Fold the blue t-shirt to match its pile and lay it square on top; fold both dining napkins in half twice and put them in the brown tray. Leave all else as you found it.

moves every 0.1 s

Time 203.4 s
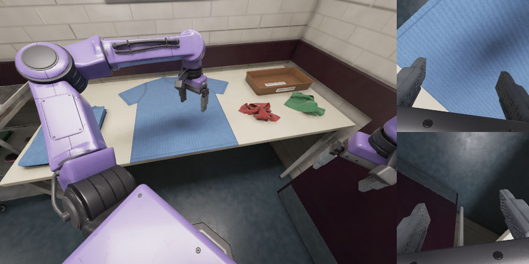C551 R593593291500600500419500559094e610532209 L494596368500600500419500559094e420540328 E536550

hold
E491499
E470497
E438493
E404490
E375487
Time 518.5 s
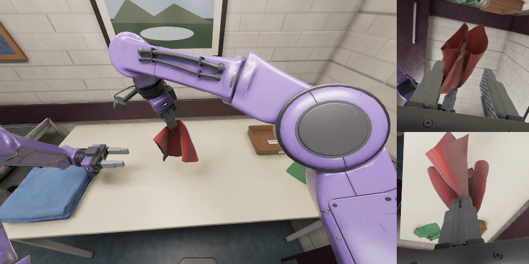C544 R478576340522597514444500583002e536530286 L429613337599509507493500600049e397542286 E500543

hold
hold
hold
R500500499
R501500499
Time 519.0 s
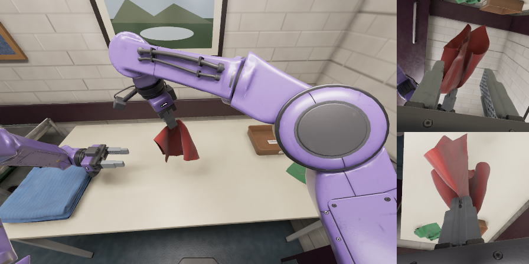C544 R478576340522597514444500583002e536530286 L429613337599509507493500600049e397542286 E500543

hold
hold
hold
hold
hold
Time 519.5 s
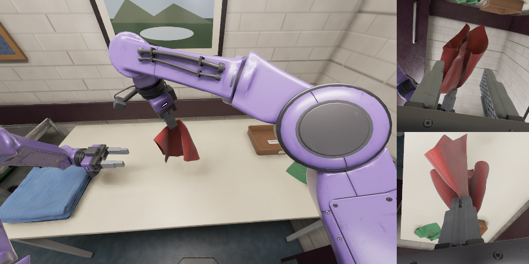C544 R479576340522597514444500583002e536529286 L429613337599509507493500600049e397542286 E500543

hold
hold
hold
hold
hold
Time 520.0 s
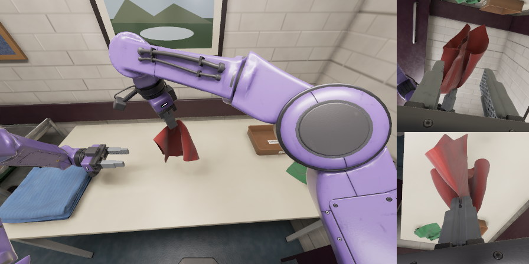C544 R478576340522597514444500583002e536529286 L429613337599509507493500600049e397542286 E500543

hold
hold
hold
hold
hold
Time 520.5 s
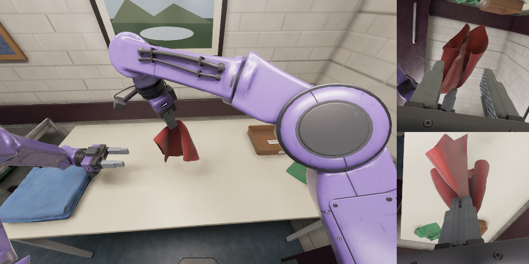C544 R478576340522597514444500583002e536529286 L429613337599509507493500600049e397542286 E500543

hold
hold
hold
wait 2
R502503504 L511501500500494500488
R503507508 L521503500500487500500
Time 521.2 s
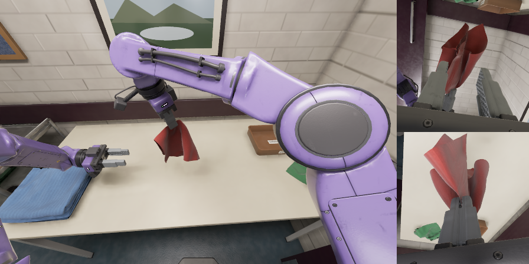C544 R479576341522597514444500583002e537530286 L431614337599509511489500599037e397542286 E500543

R505510511 L529505500500483500500
R506510512 L529505500500482500500
R505509512 L529505500500482500500
R504509512 L528505499500482500500
R504509511 L527505499500482500500
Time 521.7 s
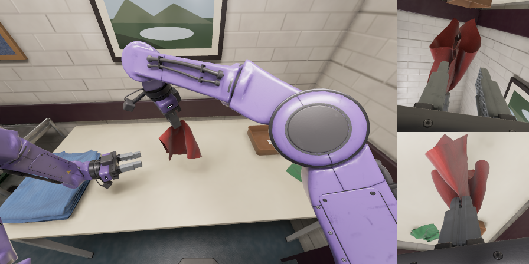C544 R481581346522597514444500583002e537532288 L444616337592508539461500592037e404534285 E500543

R504509511 L527505500500482500500
R505509511 L527504500500482500500
R505509511e503508508 L527504500500483500500
R505509511 L527505500500483500500
R504509511 L527505500500483501500
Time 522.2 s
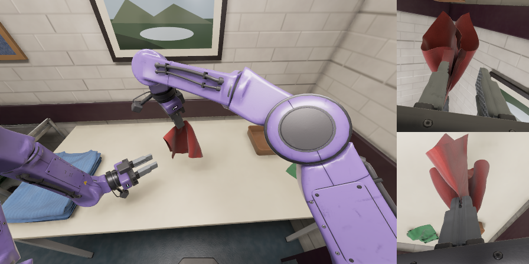C544 R483585351522597514444500583002e537536292 L457618337577508563437500577037e409532286 E500543

R504509511 L527505500500483501500
R504508510 L526504500500483500500
R504508510 L526505499500483500500
R504508510 L524505499499484500500
R503506507 L516503499499489500500
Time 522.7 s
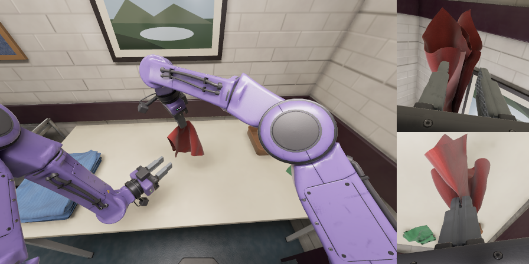C544 R485589356522597514444500583002e537539294 L469621337558509581419500558037e412535290 E500543

hold
L501500500
hold
hold
hold
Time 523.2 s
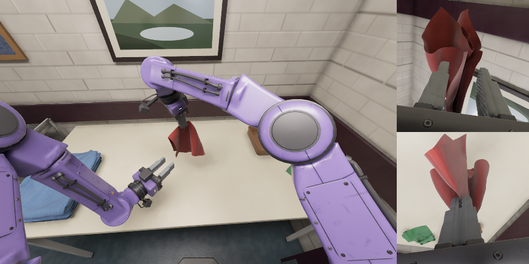C544 R485590356522597514444500583002e537540294 L470621337556509582417500556037e413536291 E500543

hold
hold
hold
hold
hold
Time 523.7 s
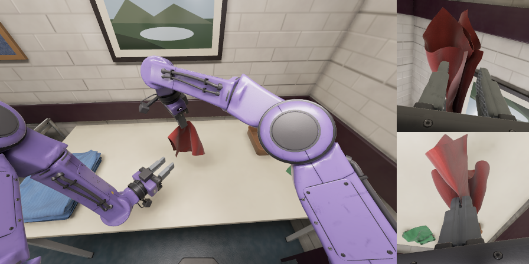C544 R485590356522597514444500583002e537540294 L469621337556509582417500556037e413536291 E500543

L505501508
L510502515
L513503520
L513503521
L512503521
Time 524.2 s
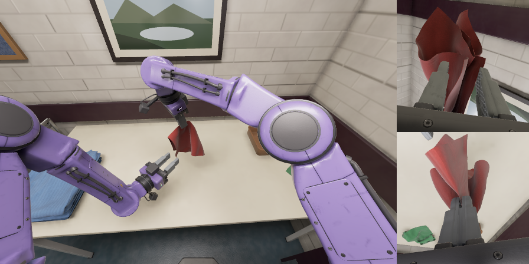C544 R485590356522597514444500583002e537540294 L474622344556509582417500556037e416537294 E500543

L512503521
L513503520
R500500500 L512503519
L508501513
hold
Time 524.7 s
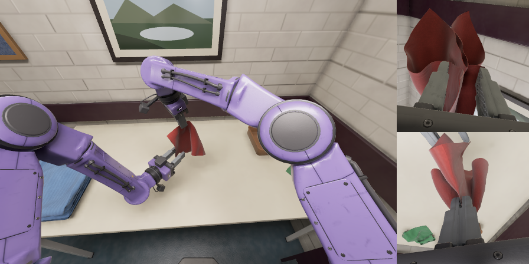C544 R485590356522597514444500583002e537540294 L479623352556509582417500556037e421539296 E500543

hold
L500500499
hold
L501500500
L501500500500500500462
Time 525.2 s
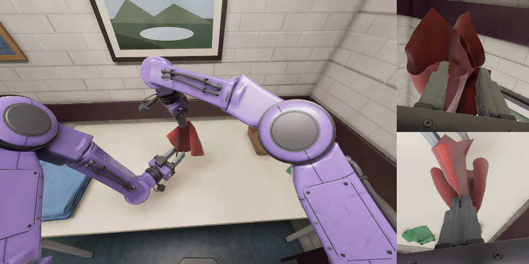C544 R485590356522597514444500583002e537540294 L479623352556509582417500556037e421540297 E500543

hold
hold
L500499500
hold
hold
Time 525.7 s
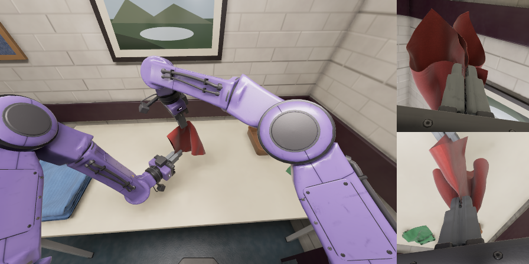C544 R485590356522597514444500583002e537540294 L479623352556509582417500556006e421539297 E500543

hold
hold
hold
hold
hold
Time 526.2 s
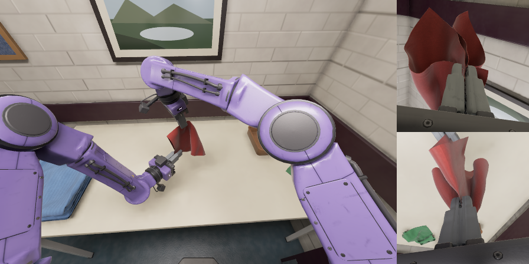C544 R485590356522597514444500583002e537540294 L479623352556509582417500556006e421539297 E500543

hold
hold
hold
hold
hold
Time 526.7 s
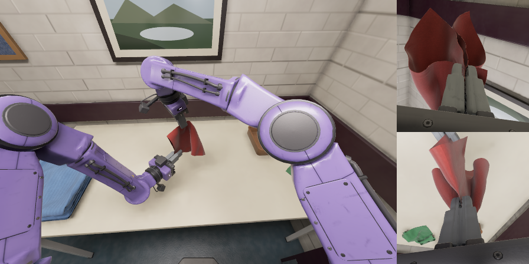C544 R485590356522597514444500583002e537540294 L479623352556509582417500556006e421539297 E500543

hold
hold
hold
hold
hold
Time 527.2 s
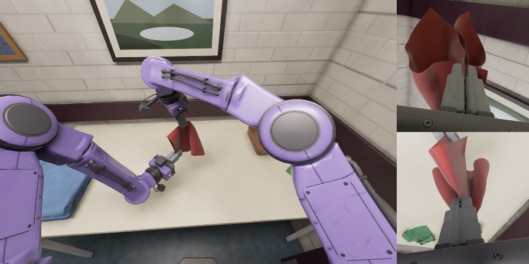C544 R485590356522597514444500583002e537540294 L479623352556509582417500556006e421539297 E500543

hold
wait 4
R500500500500500500540
R500500500500500500540
R500500500500500500540
R500500500500500500513
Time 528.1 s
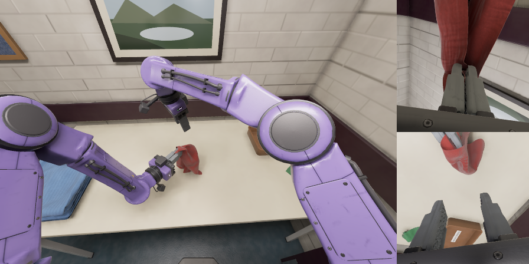C544 R485590357522597514444500583050e537540294 L479623352556509582417500556006e421539297 E500543

hold
hold
hold
hold
hold
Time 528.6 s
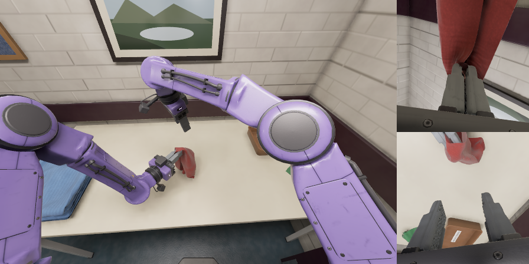C544 R485590357522597514444500583049e537540294 L479623352556509582417500556006e421539297 E500543

hold
Le484507499
Le465515496
Le454523494
Le452526491
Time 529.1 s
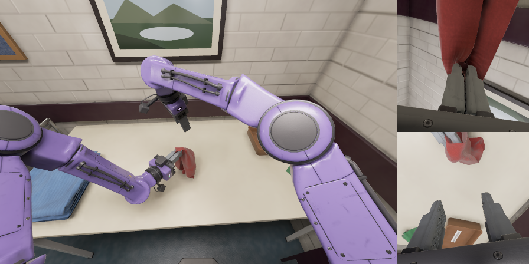C544 R485590357522597514444500583049e537540294 L479623352556509583417500556006e411544295 E500543

Le456528490
Le459530488
Le463531487
Le467532486
R502499500500499500500 L499500499e470531485
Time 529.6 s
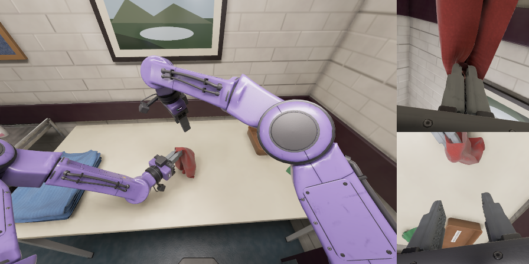C544 R485590357522597514444500583049e537540294 L479623352556509582417500556006e393557290 E500543

R510496500500493500500 L496497497499503502500e475515482
R520492500500486500500 L493494496497507503500
R527490500500481500500 L492491495495509504500
R529490500500479500500 L492491494494510505500
R527492499500479500500e541492502 L492490494495509505500
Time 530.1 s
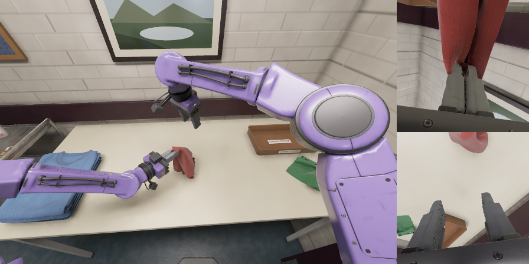C544 R494586357517597520425500567049e548534294 L476620350564517575424499565006e383558281 E500543

R525493500500480500500 L492490495495510504500
R523495500500480500500 L493489496495510504500
R523497500499480500500 L493489496495510505500
R522499499499480501500 L494489495495509506500
R522500499499480502500e537507502 L494488495495508507500
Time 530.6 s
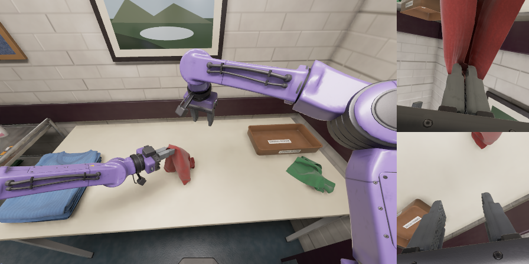C544 R505584357509597524408499539049e566533294 L472615348573528563435500576006e376556270 E500543

R522501499499480502500e537510502 L495487496496508507500
R522502499499480502500e536512501 L496486496496508507500
R521503499499480502500e534513498 L494487497496507507500
R521503498499480503500e532514498 L492486497496507508500
R521504498499480503500e531516498 L493485496496507508500
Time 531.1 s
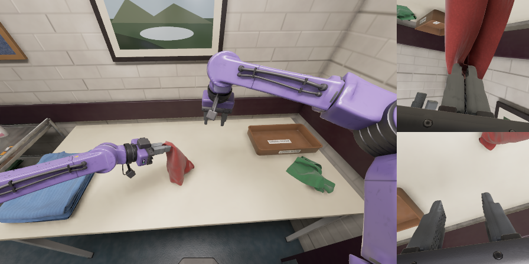C544 R514585356499597524401496511049e583539294 L470609347575539553443498582006e370566261 E500543

R521504498499480503500e529516497 L496484495496508507500
R520505498499480502500e525517498 L497484495495508507500
R518505498499480502500 L496484496495508507500
R516505498499480502500 L496484496496508507500
R514506497498480502500 L496484496496508507500
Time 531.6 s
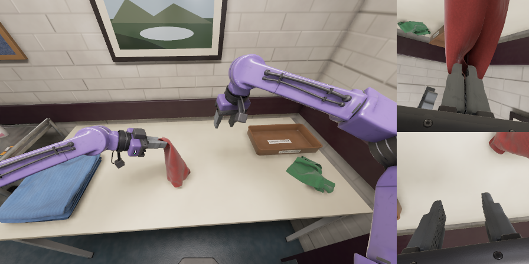C544 R523588355487597520404492475049e595546293 L467601344576552539455498589006e370565260 E500543

R513505497498480502500 L497484496496508507500
R511506496499480503500 L497484497496508507500
R508506496499480503500e512516499 L497485497496508507500
R505506496500480503500e510516500 L498484497496508508500
R503505497502481504500e511517499 L498485497496506508500
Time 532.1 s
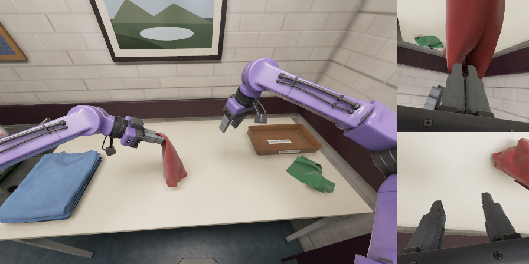C544 R527590353477596513417487446049e601553292 L466594343573563526467499594006e372560263 E500543

R501506496504482506500 L498485498497505508500
R501507496506483508500 L498485497498505507500
R500507495507484510500 L498484496499505507500
R499507495507484510500 L498485496499505507500
R498507495507484510500 L498485497498504508500
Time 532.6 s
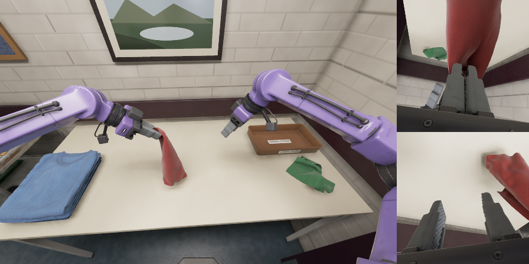C544 R527594351461591514437484424049e609562289 L465587341567572519474499597006e375554266 E500543

R498508495507483509500 L498486497498504508500
R498509495507483510500 L498486497498504508500
R498509495507484510500 L499486497499505507500
R497510494507484510500e509522494 L499485497499505507500
R497510495507484509500 L499485497498505507500e510488507
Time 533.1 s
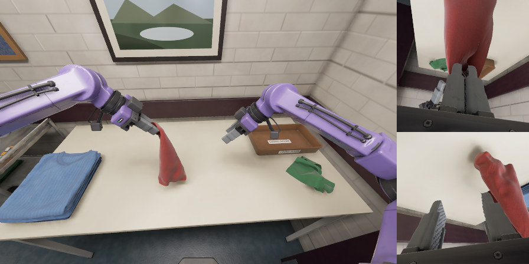C544 R526598349444582511462486409049e614571285 L464581340559580513481498598006e379548268 E500543

R497510495507483509500 L499485497498504508500e511489508
R496510495507483510500 L499486498498505508500e512489507
R496510495507483510500 L499484499499505507500
R496510495507484510500 L499484498499505507500
R496510495507484509500 L500484498499504508500
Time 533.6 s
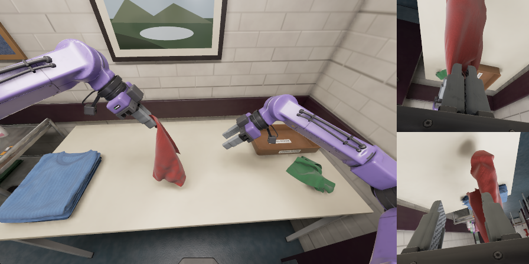C544 R525602347430571503489493401049e616579283 L463573339549587507489499599006e384542271 E500543

R496510495507484510500 L500484499498504508500
R495511496506484510500 L500483500498504508500
R494511496504489514500 L500483500498503509500
R492511496501495517500 L500483500499501510500
R490511496499499520500 L500482499499500511500
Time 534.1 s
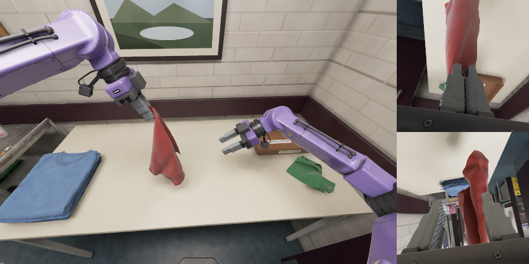C544 R522607345417555494507500400049e617586281 L463565339536593502493500600006e392534273 E500543

R488511495499500520500 L501482499500500512500
R486512496499500521500 L500481499500500512500
R484512496498501521500 L500482500499500512500
R482512496498501521500 L500481501499500512500
R480512496498500520500 L500481501499500512500
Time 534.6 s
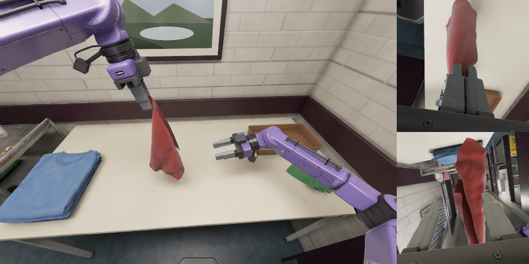C544 R514613343403525493507500400049e617597278 L464556339518598501493500600006e403525274 E500543

R480513496499500520500e487534497 L500480500499500512500
R481512497499500519500 L500481499499500511500
R488508498499501513500 L500488499500501508500
hold
L499499500
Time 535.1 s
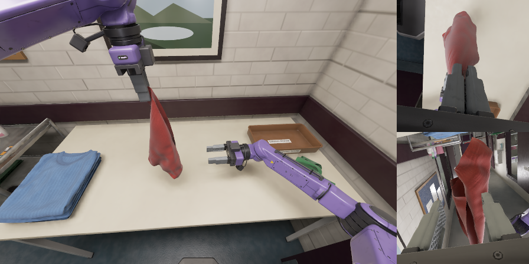C544 R508617342400504493507500400049e611609277 L464550339505600501493500600006e412520274 E500543

R499500499
R499500500500500500500
R500500500
hold
hold
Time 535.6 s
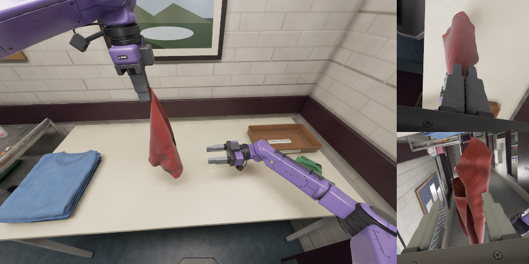C544 R508617342400504493507500400049e612609277 L464550339505600501494500600006e412520274 E500543

hold
hold
hold
hold
hold
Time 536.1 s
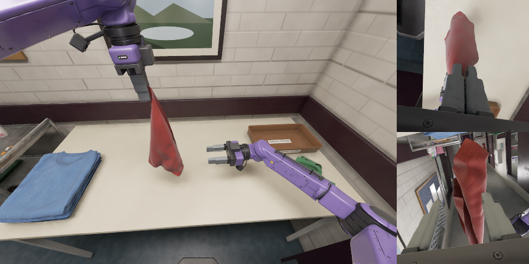C544 R508617342400504493507500400049e612609277 L464550339505600501494500600006e413520274 E500543

hold
hold
hold
hold
hold
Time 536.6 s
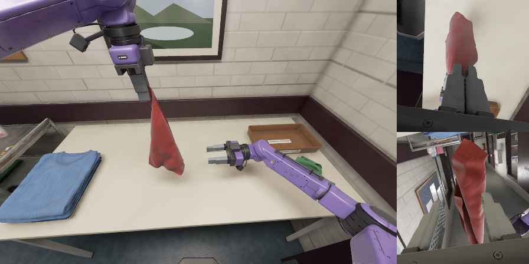C544 R508617342400504493507500400049e612609277 L464550339505600501494500600006e413520274 E500543

hold
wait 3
L496502499499500507500e505498502
L492504499499500514500
L489505499499500519500
L489504499499500520500
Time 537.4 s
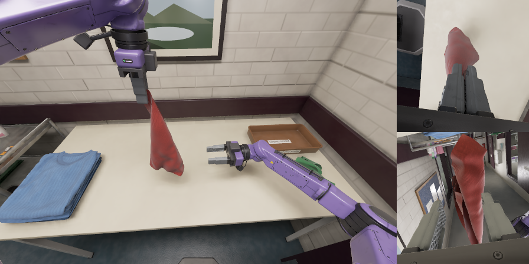C544 R508617342400504493507500400049e612609277 L461552339488599499493500600006e416519275 E500543

L488504499499500520500
L488504499498500520500
L488504499498500520500
L488505499499500520500
L489505499499500520500
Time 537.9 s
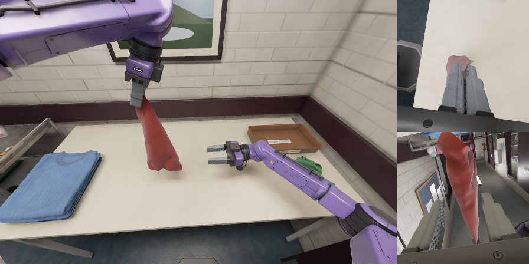C544 R508617342400504493507500400049e612609277 L455554338458591497493500600006e427515274 E500543

L489505499499500520500e519498501
L489504499499500520500e519499501
L488505499499500520500e518500501
L488504499499500519500e519499500
L489504499499500518500e517499500
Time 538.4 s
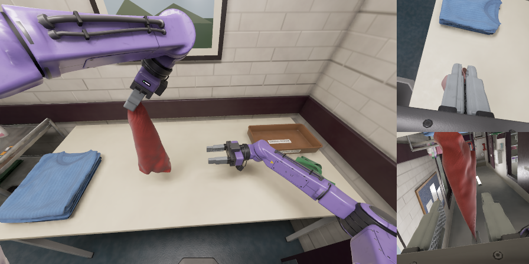C544 R508617342400504493507500400049e612609277 L450556338432573495493500600006e435515274 E500543

L493502499499500512500e512500501
L497501500499500506500
hold
hold
hold
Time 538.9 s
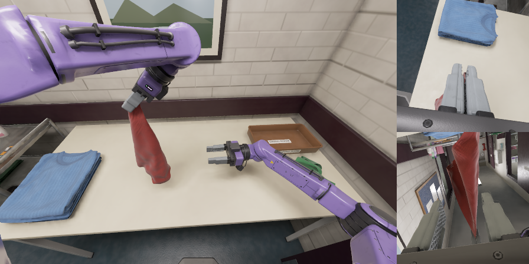C544 R508617342400504493507500400049e612609277 L449557338426567495493500600006e439515274 E500543

hold
hold
hold
hold
hold
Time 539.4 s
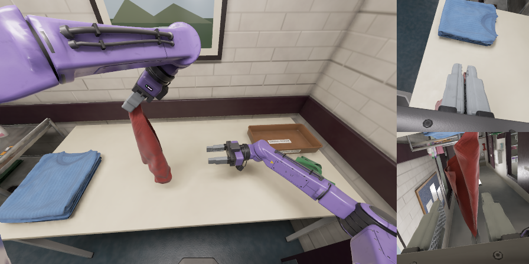C544 R508617342400504493507500400049e612609277 L449557338426567495493500600006e438515274 E500543

hold
hold
hold
hold
hold
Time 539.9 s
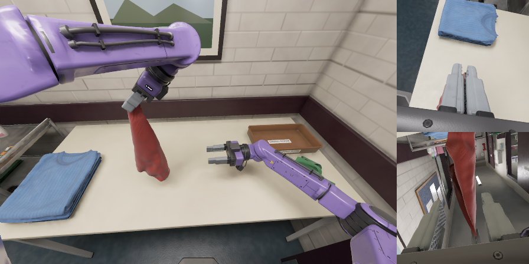C544 R508617342400504493507500400049e612609277 L449557338426567495493500600006e438515274 E500543

hold
hold
hold
hold
hold
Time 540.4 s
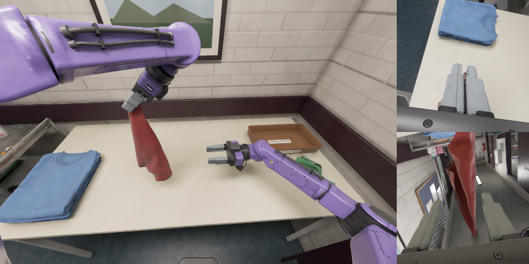C544 R508617342400504493507500400049e612609277 L449557338426567495493500600006e438515274 E500543

hold
hold
hold
hold
hold
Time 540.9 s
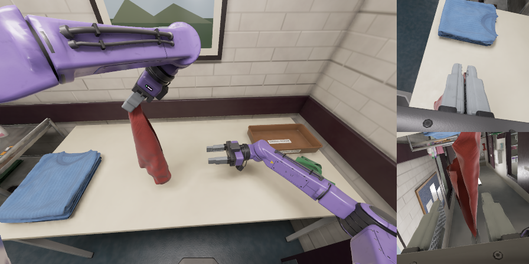C544 R508617342400504493507500400049e612609277 L449557338426567495493500600006e438515274 E500543

hold
hold
hold
hold
hold
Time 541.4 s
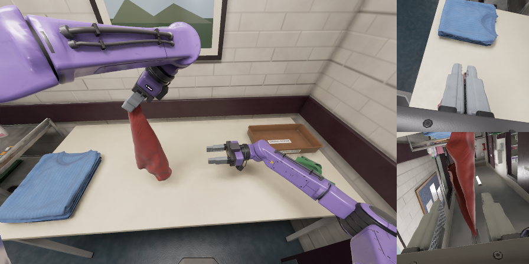C544 R508617342400504493507500400049e612609277 L449557338426567495493500600006e438515274 E500543

hold
hold
hold
hold
hold
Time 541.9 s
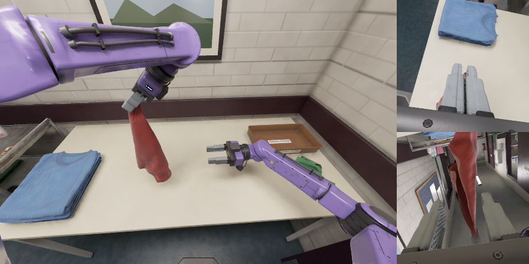C544 R508617342400504493507500400049e612609277 L449557338426567495493500600006e438515274 E500543

hold
hold
hold
hold
hold
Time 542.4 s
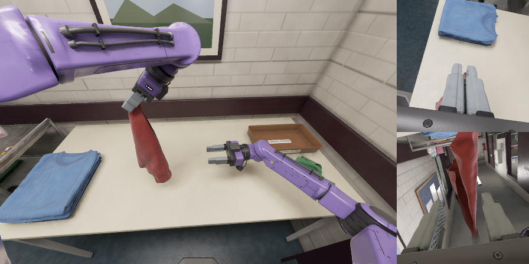C544 R508617342400504493507500400049e612609277 L449557338426567495493500600006e438515274 E500543

hold
hold
hold
hold
hold
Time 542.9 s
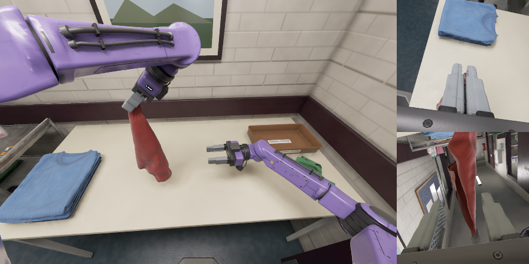C544 R508617342400504493507500400049e612609277 L449557338426567495493500600006e438515274 E500543

hold
hold
hold
hold
hold
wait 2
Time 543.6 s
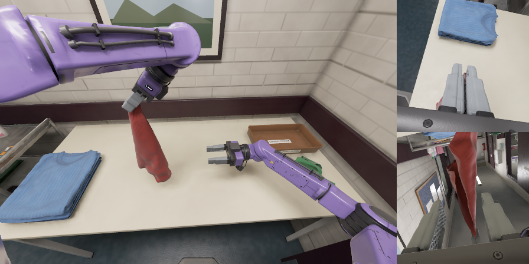C544 R508617342400504493507500400049e612609277 L449557338426567495493500600006e438515274 E500543

hold
hold
hold
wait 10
R498500500500500500482
R488499502
